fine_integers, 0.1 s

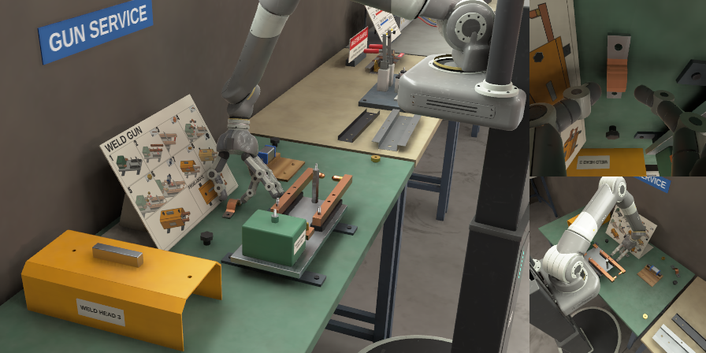R 563 236 45, -13 36 -93, -98 -21 5, 39, tips 0 -32 176, 30 124 157, 0 30 178, -30 124 157. Base. Camera -301 1595 851, 45 -79 -42, -87 -49 0
56340,23556,4543,-22486,18325,4892,3876,0,-3192,17580,3034,12431,15694,0,3014,17779,-3034,12426,15679,0,0,0

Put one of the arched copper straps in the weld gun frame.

56290,23489,3528,-22454,18346,4888,3875,0,-3204,17576,3034,12382,15708,0,2955,17768,-3034,12343,15743,0,1,2
